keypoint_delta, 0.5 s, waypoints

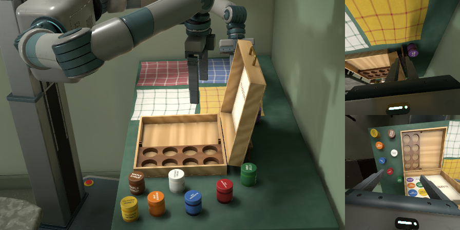R 43 623 1154, 0 100 0, 24 0 97, 128. L 205 816 1525, 0 84 -55, 100 -1 -1, 23. Base. Camera 1751, -3 52 85, 100 5 0

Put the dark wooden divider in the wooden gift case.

R500500499 L499590446493500500507500500
